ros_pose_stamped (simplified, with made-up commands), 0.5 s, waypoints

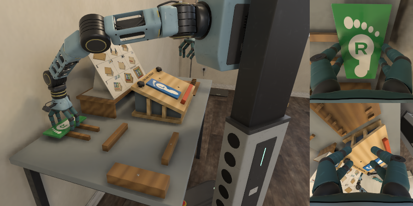R 523 -103 246, -11 41 -90, -96 -27 0, 40, tips 19 -28 131, 19 28 131, -19 28 131, -19 -28 131. L 363 638 33, 0 -1 -100, 70 72 0, 84, tips 19 49 131, 19 -50 132, -19 -50 132, -19 49 132. Base. Camera -518 616 499, 82 -40 -42, -44 -90 0
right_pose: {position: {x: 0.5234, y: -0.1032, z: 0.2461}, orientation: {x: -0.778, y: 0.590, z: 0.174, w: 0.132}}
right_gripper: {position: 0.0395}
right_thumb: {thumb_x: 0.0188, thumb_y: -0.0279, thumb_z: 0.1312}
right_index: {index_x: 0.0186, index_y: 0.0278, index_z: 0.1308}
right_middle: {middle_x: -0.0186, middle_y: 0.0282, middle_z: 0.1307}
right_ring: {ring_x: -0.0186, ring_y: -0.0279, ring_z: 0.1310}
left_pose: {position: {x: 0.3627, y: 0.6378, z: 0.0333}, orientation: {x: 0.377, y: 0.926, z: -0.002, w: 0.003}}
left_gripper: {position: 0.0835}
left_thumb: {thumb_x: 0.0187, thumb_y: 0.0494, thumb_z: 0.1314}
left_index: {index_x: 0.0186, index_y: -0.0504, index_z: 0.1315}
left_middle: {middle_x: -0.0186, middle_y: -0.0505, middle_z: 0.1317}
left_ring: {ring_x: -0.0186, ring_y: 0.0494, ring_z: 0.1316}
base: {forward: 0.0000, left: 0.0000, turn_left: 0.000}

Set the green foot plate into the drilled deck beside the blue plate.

right_pose: {position: {x: 0.5234, y: -0.1033, z: 0.2461}, orientation: {x: -0.778, y: 0.590, z: 0.174, w: 0.132}}
right_gripper: {position: 0.0396}
right_thumb: {thumb_x: 0.0186, thumb_y: -0.0277, thumb_z: 0.1308}
right_index: {index_x: 0.0186, index_y: 0.0282, index_z: 0.1307}
right_middle: {middle_x: -0.0186, middle_y: 0.0289, middle_z: 0.1306}
right_ring: {ring_x: -0.0186, ring_y: -0.0277, ring_z: 0.1306}
left_pose: {position: {x: 0.3417, y: 0.6156, z: 0.0873}, orientation: {x: 0.378, y: 0.926, z: -0.003, w: 0.002}}
left_gripper: {position: 0.0688}
left_thumb: {thumb_x: 0.0187, thumb_y: 0.0342, thumb_z: 0.1322}
left_index: {index_x: 0.0186, index_y: -0.0244, index_z: 0.1315}
left_middle: {middle_x: -0.0186, middle_y: -0.0256, middle_z: 0.1317}
left_ring: {ring_x: -0.0186, ring_y: 0.0242, ring_z: 0.1316}
base: {forward: 0.0000, left: 0.0002, turn_left: 0.000}
